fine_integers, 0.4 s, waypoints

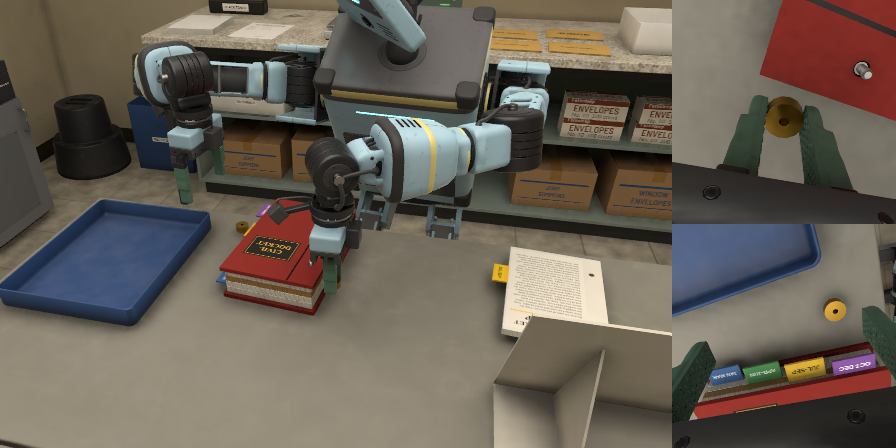R 473 -302 138, 0 0 -100, -100 2 0, 110. L 598 1 66, 0 0 -100, -99 -12 0, 25. Base. Camera 1283 238 632, -80 -27 -53, -32 95 -1
47301,-30213,13807,-22018,22401,-5,11000,59782,78,6618,23543,-20779,12,2524,0,0,0

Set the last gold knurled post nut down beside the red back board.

47300,-30171,13834,-22148,22256,-18,11000,59796,68,1833,23558,-20779,23,0,-22,17,3
